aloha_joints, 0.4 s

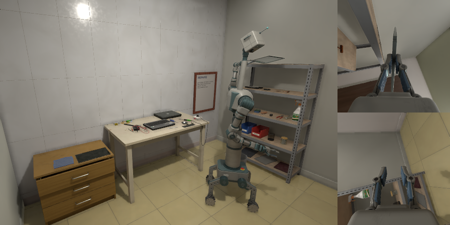R joints -19 -10 -14 86 -127 -11 24, 406 -58 616, 94 9 -32, -32 -4 -95, 36. L joints 113 96 -25 87 -94 71 79, 231 688 1535, 95 20 23, -20 -15 97, 7. Torso joints 333. Base. Camera -316 -1962 1532, -20 94 -27, 98 21 0
[1.966, 1.680, -0.439, 1.511, -1.648, 1.232, 1.375, 0.08, -0.328, -0.181, -0.245, 1.496, -2.210, -0.187, 0.417, 0.38, 0.333, 0.000, 0.000, 0.000]

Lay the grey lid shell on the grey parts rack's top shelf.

[2.328, 1.290, -0.402, 1.189, -2.443, 1.484, 1.252, 0.00, -0.335, -0.188, -0.238, 1.511, -2.210, -0.175, 0.407, 0.38, 0.331, 0.000, 0.000, 0.000]
